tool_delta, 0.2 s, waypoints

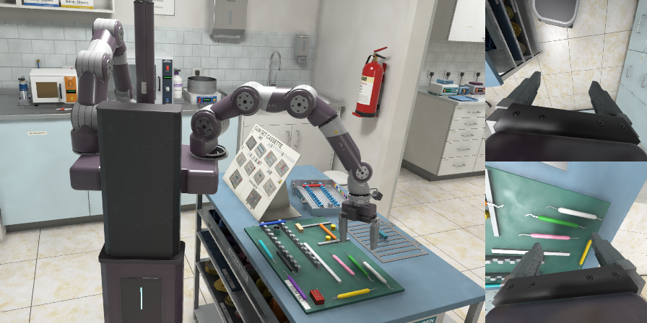R 406 665 1095, 9 97 -20, 70 -21 -68, 94. L -439 577 1590, 0 100 0, -100 0 -7, 94. Base. Camera 776, 2 36 93, 100 -7 0

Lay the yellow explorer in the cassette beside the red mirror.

R476530512496498519500 L500500500 B500500500
